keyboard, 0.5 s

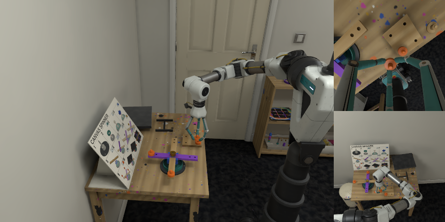R 160 811 1114, 0 100 0, 96 0 29, 27, tips 0 -17 198, 19 11 199, -18 11 199. Base. Camera 900, 0 50 87, 100 0 0

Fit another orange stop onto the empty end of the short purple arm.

> a18 r12 s100 e1 x15
